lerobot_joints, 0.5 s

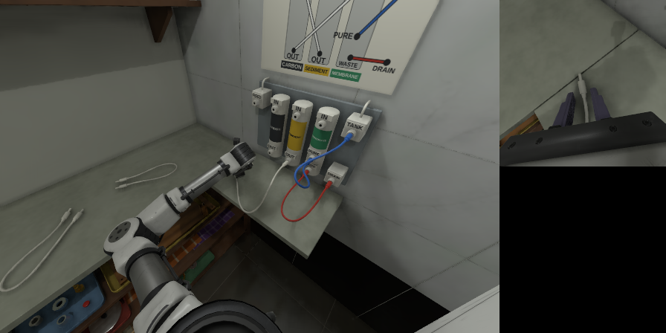R joints -36 72 81 111 -42 -92 -71, 813 -145 28, 58 2 -81, 6 -100 2, 30. Torso joints 574. Base. Head -19 41. Camera 250 -27 554, 72 -24 -66, -32 -95 0
{"j1.pos": -35.8, "j2.pos": 72.3, "j3.pos": 81.1, "j4.pos": 110.6, "j5.pos": -42.0, "j6.pos": -92.2, "j7.pos": -70.5, "grip.pos": 27, "t1.pos": 573.9, "forward.pos": 0.0, "left.pos": 0.0, "turn_left.pos": 0.0, "pan.pos": -18.6, "tilt.pos": 41.0}

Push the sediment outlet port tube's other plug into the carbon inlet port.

{"j1.pos": -35.6, "j2.pos": 71.6, "j3.pos": 81.7, "j4.pos": 108.9, "j5.pos": -41.1, "j6.pos": -90.8, "j7.pos": -69.8, "grip.pos": 27, "t1.pos": 573.9, "forward.pos": 0.0, "left.pos": 0.0, "turn_left.pos": 0.0, "pan.pos": -18.7, "tilt.pos": 41.1}
